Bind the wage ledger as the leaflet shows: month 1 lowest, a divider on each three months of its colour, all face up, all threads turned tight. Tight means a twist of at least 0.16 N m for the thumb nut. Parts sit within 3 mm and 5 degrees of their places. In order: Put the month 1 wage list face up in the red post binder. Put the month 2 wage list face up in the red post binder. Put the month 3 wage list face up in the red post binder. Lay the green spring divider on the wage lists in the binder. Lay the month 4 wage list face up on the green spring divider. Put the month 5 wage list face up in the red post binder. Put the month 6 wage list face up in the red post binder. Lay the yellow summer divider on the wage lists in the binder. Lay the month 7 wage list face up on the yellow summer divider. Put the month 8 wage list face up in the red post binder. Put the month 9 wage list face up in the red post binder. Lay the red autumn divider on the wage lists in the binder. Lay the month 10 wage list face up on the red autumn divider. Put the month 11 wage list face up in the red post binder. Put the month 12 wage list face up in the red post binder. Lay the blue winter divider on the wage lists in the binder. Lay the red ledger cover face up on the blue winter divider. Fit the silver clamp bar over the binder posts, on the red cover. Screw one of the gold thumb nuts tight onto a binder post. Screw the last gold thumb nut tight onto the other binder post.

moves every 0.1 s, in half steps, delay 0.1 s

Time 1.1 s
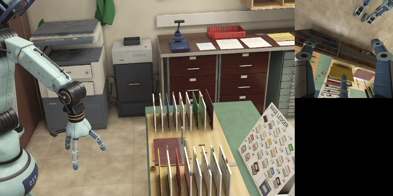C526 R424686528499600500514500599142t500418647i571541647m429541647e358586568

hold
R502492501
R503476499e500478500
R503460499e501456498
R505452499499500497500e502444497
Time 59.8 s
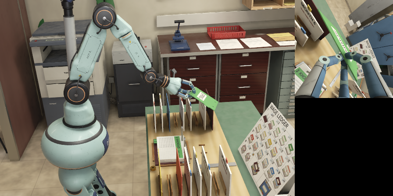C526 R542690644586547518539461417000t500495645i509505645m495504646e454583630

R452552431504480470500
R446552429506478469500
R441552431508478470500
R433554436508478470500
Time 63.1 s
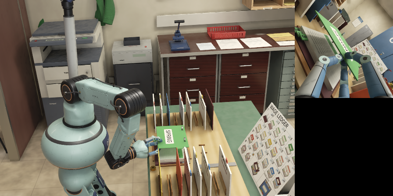C526 R501739615586507550549464421000t500495645i510505645m496504646e473654563

R503526499500500512500
R503514499t500514491i480491488m518488485
Rt500501498i492497497m504496496
R504500500499500502500t500493501i501503502m493503501
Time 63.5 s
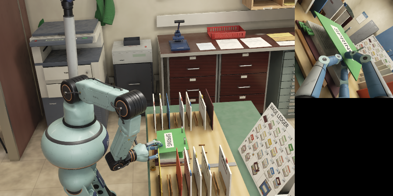C526 R501743615586512551551466421000t500493646i511504645m496503646e473655563

Rt500493501i502504502m492504501
R502500501t500494501i501505502
Rt500495501i501504501
Ri500501500
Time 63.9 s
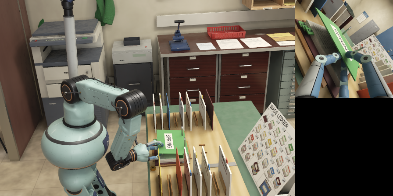C526 R501743615585512551552466421011t500486647i512507647m489507646e473655564

Rt500499500
Rt500501500i500499500
Ri500499500
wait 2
R487500499t500499500i502501500m498501500
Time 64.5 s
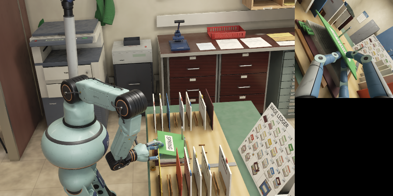C526 R501743615585512550551467421013t500485647i512507647m488507647e473655564

R473502498t500494500i505503500m495503500
R465504500t500493500m494503500
R462502501t500493499
R462488501t500498500
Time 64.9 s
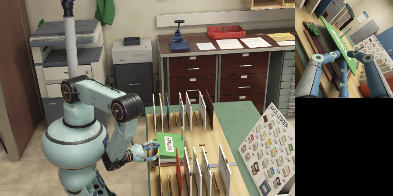C526 R494744615586512550551467421024t500479647i517510647m482510647e468657558

R468468500
R500442504497500505500t500502500
R537426512494500510500
R569432524490500517500
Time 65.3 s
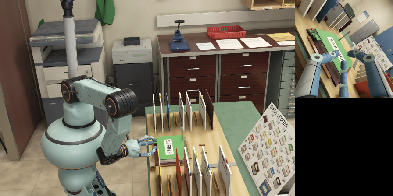C526 R494733616585517550552467422025t500479647i517510647m482510647e467643561

R589448533487502522500
R593460543484506523500
R594464550484510523500
R588466560483512525500
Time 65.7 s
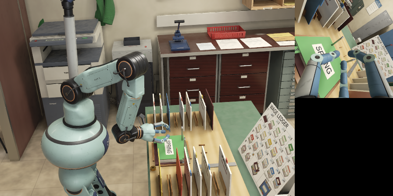C526 R514724625582537544556467424025t500480646i517510647m482510647e478615592

R577466570480516526500
R557466582480518526500
R538466589482520527500
R517466593485522530500
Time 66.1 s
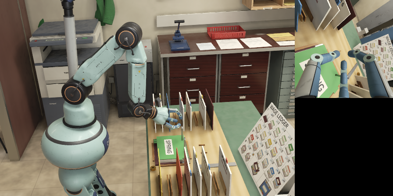C526 R526717641577557528553467422025t500480646i517510647m482510647e470595625

R500464595486522531500
R486462591493516533500
R479462587498512536500
R476464576504508537500
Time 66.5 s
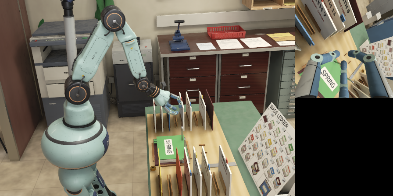C526 R524710660564576514550474417025t500480646i517510647m482510647e452582641

R476466569508502537500
R479470560510498538500
R479472555513496538500
R479474552514496536500
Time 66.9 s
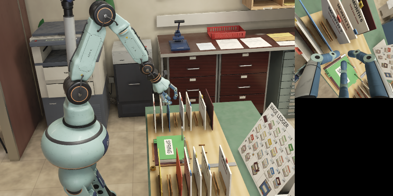C526 R518704674541589520554494416025t500480646i517510647m482510647e444578642

R478478554516496537500
R478486550517496535500
R477496547520496533500
R475510543524496530500
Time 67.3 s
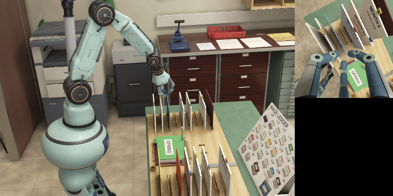C526 R511700686517593532555518419025t500480646i517510647m482510647e445579643

R476522541528496528500
R480544535524498523500
R483562525519500518500
R491562511513500510500
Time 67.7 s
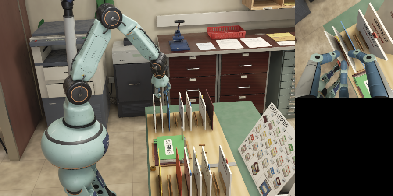C526 R506708695500587548551542425025t500480646i517510647m482510647e455585645

R500548500
R500526496
hold
hold
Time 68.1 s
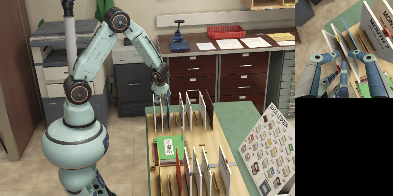C526 R506714695499586551551544426025t500480646i517510647m482510647e460588646

R500500500
R500504500
R499514502
R499528502i499499500m501500500
R499534502t500504498i494496497m506497497
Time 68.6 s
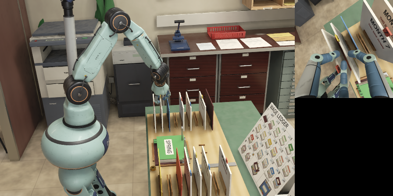C526 R505716696499586551551544426025t500480646i517510647m482510647e462590647

R500534500t500501500i499499500m501500500
R500530500t500505498i493496497m507496497
R500524500t500509496i488493494m512493494
R500514500498500499500t500498501i501501501m499501501
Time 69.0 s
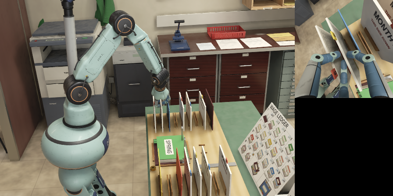C526 R505723696499586550551544426016t500483645i513507645m486508645e466594649

Rt500497503i505503503
Rt500494503i507505503m493506504
Rt500502501i498500501m501500502
Rt500505500i496498500
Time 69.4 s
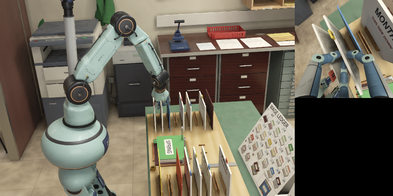C526 R505724696500587550551543425021t500481647i516509647m484509646e466594649

Rm505497500
Rt500505500i495497500m505497500
Rt500505500i495497500m505497500
Rt500506500i500499500m505497500
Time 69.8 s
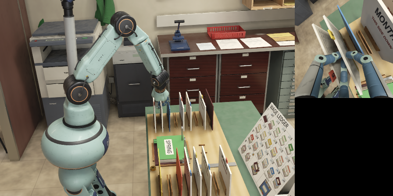C526 R505724696500587550551543425010t500487647i511507647m488507647e466594649

Rt500500499i500500499m506497499
Rt500499499m507496499
Rt500509495i484491492m512494493
Rt500519490i475485484m521489483
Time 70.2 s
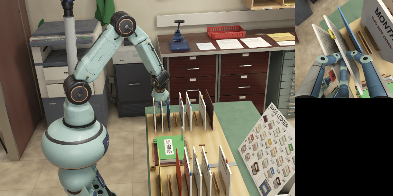C526 R505724696500587550551543425007t500488646i513507647m493503648e466594649

Rt500524486i468482476m527486475
hold
Ri470481476m526487478
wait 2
R500478500
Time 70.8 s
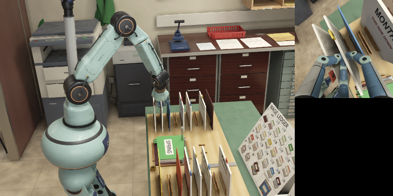C526 R505724696500587550551543425001t500493645i510507647m495502645e466594649

R501456498
R499432495
R498414487
R499404474
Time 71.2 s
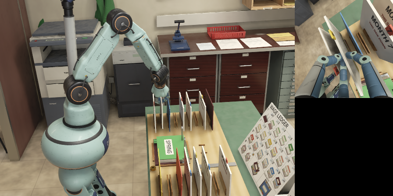C526 R505713695500587550551543425001t500493645i510507647m494501645e457586645

R501402463
R502400457
R500400456
R500400456
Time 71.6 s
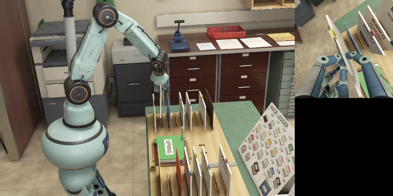C526 R506692687500587550551543425001t500493645i510507647m494501645e442577638

R505404456498500496500
R513424461489502487500
R524448467484504477500
R528470475479504472500
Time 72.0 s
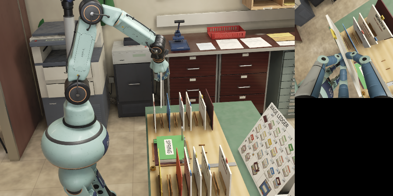C526 R508673677509589544553533422001t500493645i509507647m494501645e429573633

R528484479479504469500
R530494480481504468500
R528502479482504467500
R531506479483504465500
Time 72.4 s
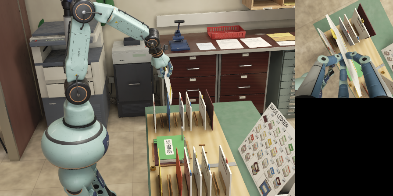C526 R515671673529590532556511418001t500493645i509507647m494501645e423572633

R531512479486504464500
R530516476489502463500
R531520474489502463500
R531526471492502463500
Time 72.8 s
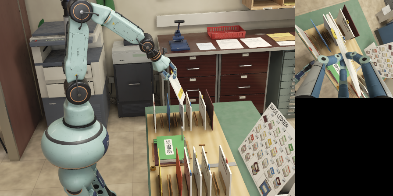C526 R522674667553582522554488417001t500493645i509507647m494501645e423571633

R531530471492500463500
R530534464492498463500
R530538460492498463500
R528540456494496462500
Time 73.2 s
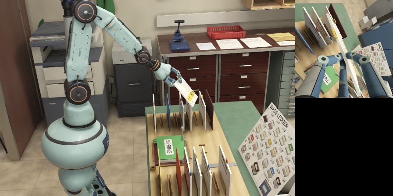C526 R530680661573566519549469418001t500493645i509507647m494501645e431573634

R525542450494492462500
R521546445495488465500
R515550439497484466500
R503552435500480465500
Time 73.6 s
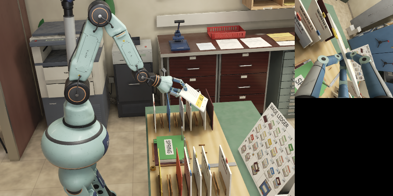C526 R535689651586546523545455423001t500493645i509507647m494500645e451581632

R491552432501480466500
R472552433503480467500
R453554433505480468500
R435554437505480468500
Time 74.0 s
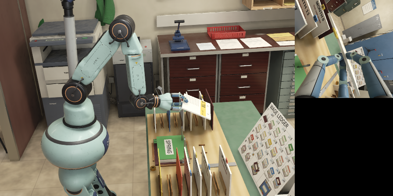C526 R532700637590524537544445429001t500493645i509507647m493500645e474601612

R426554441506482469500
R419556448505486471500
R416556458506488474500
R420556470505492480500
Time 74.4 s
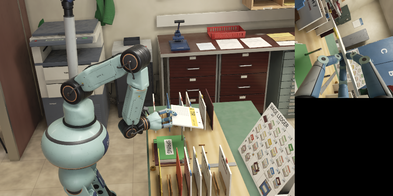C526 R515711625588504548540439432001t500493645i508507647m493500645e480628583

R430556480502494485500
R447548492
R468534500
R485518503
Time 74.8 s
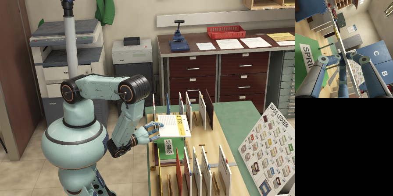C526 R501721622586495551537437431001t500493645i508507647m493500645e476646569

hold
hold
hold
hold
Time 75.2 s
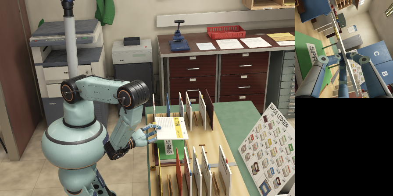C526 R500722622586495551537437432001t500493645i508507647m493500645e476646568

R502512501
R502524504498500499500
R502528504
R501524503497502501500
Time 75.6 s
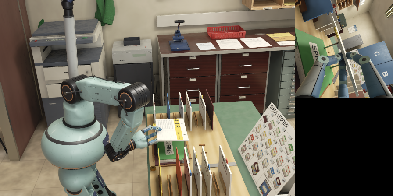C526 R501726622586495551537436432001t500493645i508507647m493500645e477651569

R499520502
R500516500500500500500
R501514498
R500512500
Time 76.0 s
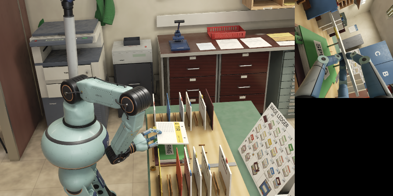C526 R501731623586496551537436433001t500493645i508507647m493500645e478655569

R500508500
hold
hold
hold
R500512500500500504500
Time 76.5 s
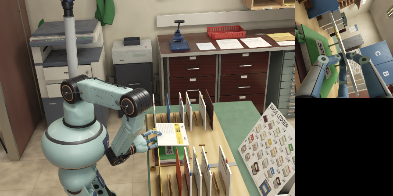C526 R501731623586496551537436433001t500493645i508507647m493500645e478656569

R500524500499500509500
R500534500500500512500
R502538501501500514500
R502534501500500512500
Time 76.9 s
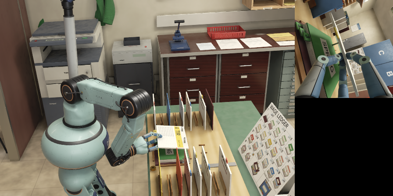C526 R501737623586502551542439433001t500493645i508507647m493500645e478658569

R500524500499500509500t500516491i478484484m521491485
R500514500t500506497i492494495m508497495
Rt500499500i501500500m499500500
R500500500t500497500i503501500m497501500
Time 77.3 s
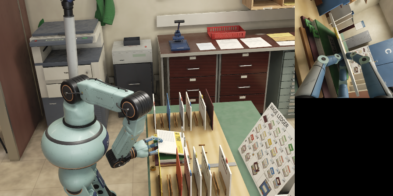C526 R501742623586507551545441433002t500492646i509508647m493500646e478660569

Rt500495500i504502500m496502500
Rt500495500i505501499m495506500
Ri503500499m495508500
Rt500497501m495508501
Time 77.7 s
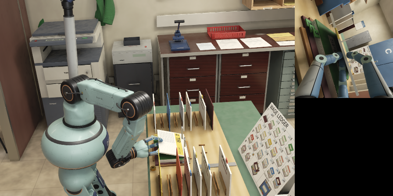C526 R501742623586507551545441433012t500486646i513510647m488503646e478660569

Ri500499500m497508501
Ri500499500m498506501
Rt500499500m499505501
Rm500504501
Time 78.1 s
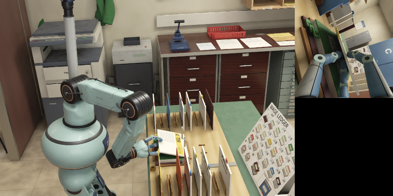C526 R501742623586507551545441433019t500484646i514509647m483510647e478660569

hold
R498500499t500498500i502501500m500503500
R488500500
R477500500t500496500i503502500m498504500
R469502498i503501500
R465504500m499502500
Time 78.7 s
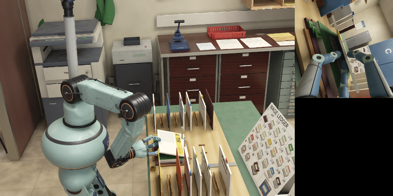C526 R497742623586507551545441433025t500480647i517510647m481513647e475661565

R462494501m500500499
R465476500m501499499
R486446492498500503500
R513422482495500509500m501498500
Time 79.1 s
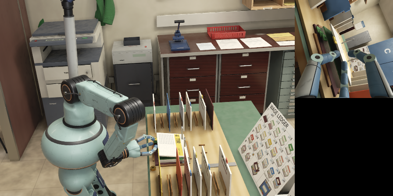C526 R490739622586507551545441433026t500480646i518510647m481513646e469657560

R539420469490502517500m501498500
R557430457487504522500
R568440451485508526500
R568448454481510528500
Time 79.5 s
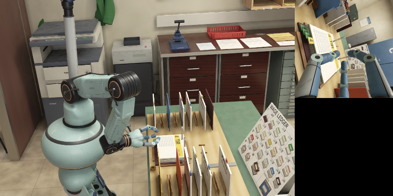C526 R499723615585523548551442436025t500480646i518510647m482511646e467622571

R562452457481512528500
R554454462482514527500
R548458465480516526500
R543462465480518526500
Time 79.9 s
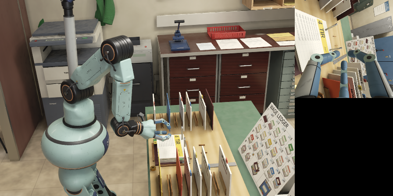C526 R512714605581546535557445439025t500480646i518510647m482511646e459596592

R537468464480520526500
R534472462480520526500
R533476459480520526500
R531478458480520526500
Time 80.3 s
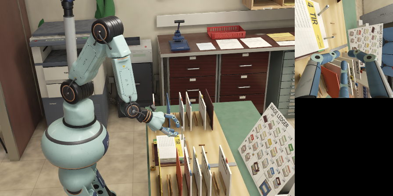C526 R520708597574565516559447439025t500480646i518510647m482511646e451584606

R530480457481520524500
R527484458481520524500
R525486457481522524500
R524486459480522523500
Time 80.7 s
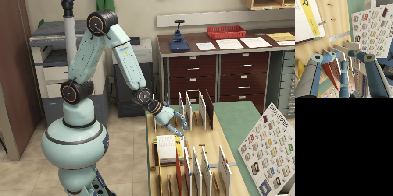C526 R526705587562578496559449437025t500480646i518510647m482511646e448581612

R522486458480522523500
R522488458480522523500
R522490458480522523500
R521490459480522523500
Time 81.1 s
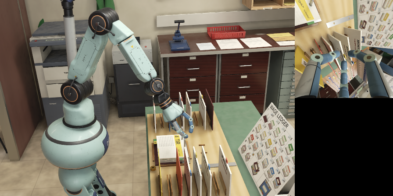C526 R531702576544586472557450435025t500480646i518510647m482511646e451582615

R519492460481522521500
R518496462479522520500
R518500462478522522500
R518504464479522520500
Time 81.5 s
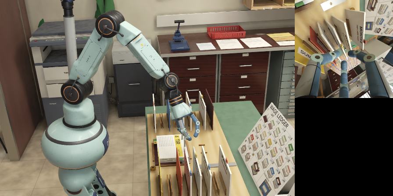C526 R534701568527586456554449434025t500480646i518510647m482511646e459587615

R517512463477522519500
R514522464477520519500
R512542472481518517500
R509556480484514512500
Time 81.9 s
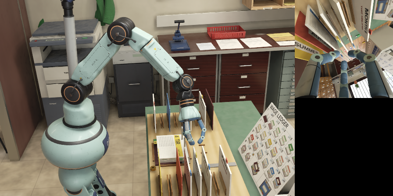C526 R536705559504579439551446433025t500480646i518510647m482511646e471598614

R504554489490508506500
R499542497
R499522502
R499508502
